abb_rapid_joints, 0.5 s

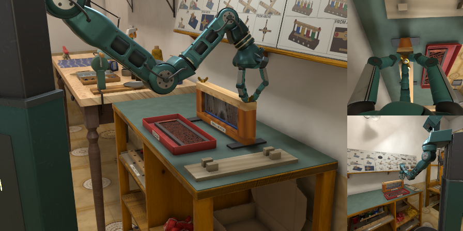R joints 38 42 90 -22 -97 -154, 474 -356 166, 0 0 -100, -30 96 0, 18, tips 0 -19 152, 14 8 153, -14 8 154. Torso joints 616. Base. Camera -702 -752 481, 83 47 -29, 48 -87 -3
MoveAbsJ [37.7,41.6,90.0,-21.8,-96.5,-154.3], vmax, fine, tool0;
g_MoveTo 17.9;
Set_thumb [0.0,-18.8,152.4];
Set_index [14.1,8.1,153.4];
Set_middle [-14.4,8.3,153.5];
Set_torso [616.1];
Set_base [0.0,0.0,0.0];

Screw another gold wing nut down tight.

MoveAbsJ [37.7,41.5,90.0,-21.8,-96.5,-154.3], vmax, fine, tool0;
g_MoveTo 11.6;
Set_thumb [0.0,-8.3,152.2];
Set_index [14.1,8.2,152.3];
Set_middle [-14.7,8.5,152.1];
